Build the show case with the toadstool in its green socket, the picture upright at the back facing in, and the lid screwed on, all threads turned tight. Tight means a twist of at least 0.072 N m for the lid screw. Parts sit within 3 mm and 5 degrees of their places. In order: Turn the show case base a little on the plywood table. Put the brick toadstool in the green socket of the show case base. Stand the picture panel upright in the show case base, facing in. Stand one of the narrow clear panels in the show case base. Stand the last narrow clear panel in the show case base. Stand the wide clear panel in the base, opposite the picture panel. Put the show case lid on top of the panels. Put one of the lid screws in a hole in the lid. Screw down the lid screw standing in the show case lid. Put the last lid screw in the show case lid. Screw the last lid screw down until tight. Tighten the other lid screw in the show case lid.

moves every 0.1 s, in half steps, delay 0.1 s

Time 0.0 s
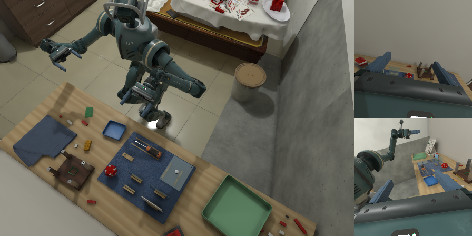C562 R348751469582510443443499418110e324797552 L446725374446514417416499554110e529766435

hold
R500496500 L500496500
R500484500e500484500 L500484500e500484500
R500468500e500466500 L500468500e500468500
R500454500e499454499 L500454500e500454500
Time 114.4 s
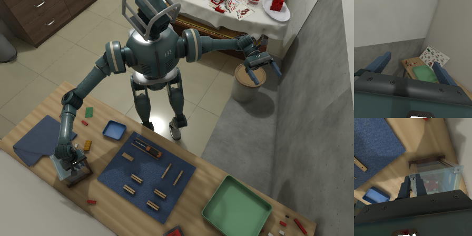C562 R371797330500600500435500424015e360750405 L601700398538514409408499462110e598742502

R500500500500380500500
R500500500499380499500
R500500500499382499500
R500500500500382500500
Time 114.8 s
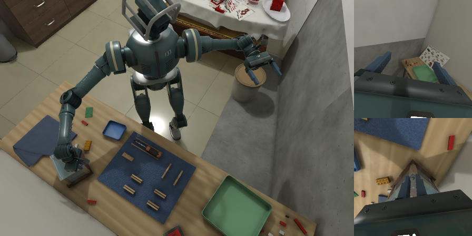C562 R371797330501600500517500401015e359748405 L601700398538514409408499462110e598742502

R500500500499380501500
R500500500499380501500
R500500500500388500500
R500500500500430500500
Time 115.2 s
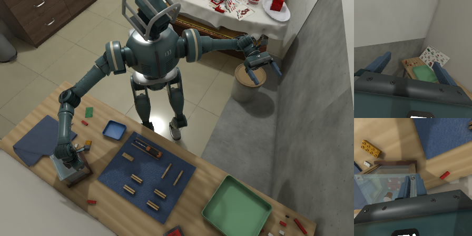C562 R371797330500600500586500448015e359747405 L601700398538514409408499462110e598742502

R500500500500474500500
hold
hold
R500500500500512500485
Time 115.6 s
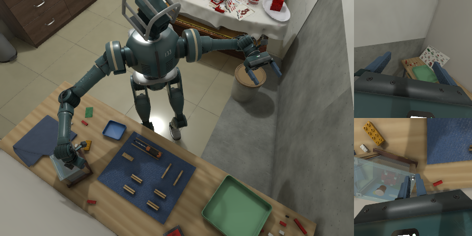C562 R371797330500600500591500459015e359746405 L601700398538514409408499462110e598742502

R501500499500530500500
R501500499500566500500
R500500500500598500500
R500500500500614500500
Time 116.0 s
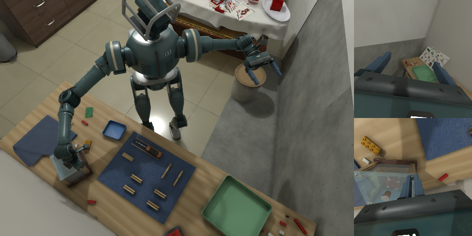C562 R371797330500600500564500423008e359747405 L601700398538514409408499462110e598742502

R500500500501620499500e507514498
R500500500501620499500
R500500500500620500500
R500500500500618500500
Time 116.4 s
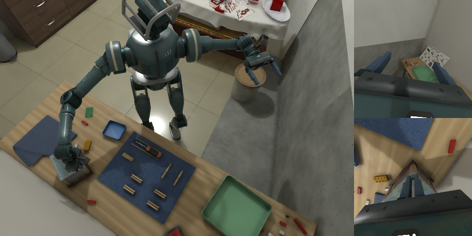C562 R371797330500600500483500401008e360749405 L602700398538514409408499462110e598742502

R500500500500620500500
R500500500500620500500
R500500500501620499500
R500500500501618499500
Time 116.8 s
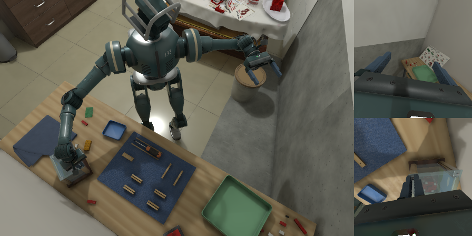C562 R371797330500600500414500450008e360751405 L601700398538514409408499462110e598742502

R500500500500620500500
R500500500500620500500
R500498500500620500500e508516497
R500498500501620499500
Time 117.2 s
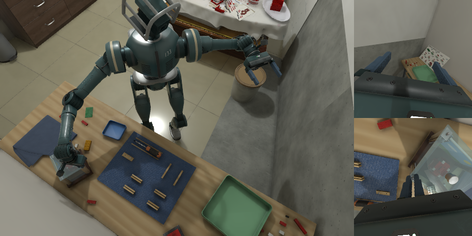C562 R371797330500600500406500535008e361753405 L601700398538514409408499462110e598742502

R500498500501618499500
R500498500500618500500
R500498500500620500500
R500498500500618500500
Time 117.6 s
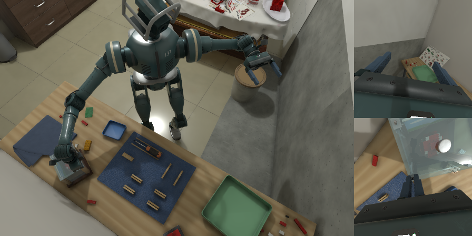C562 R371797330500600500465500594008e363755404 L601700398538514409408499462110e598742502

R500498500500620500500
R500498500501620499500e515516495
R499498499501620499500
R499498499500618500500
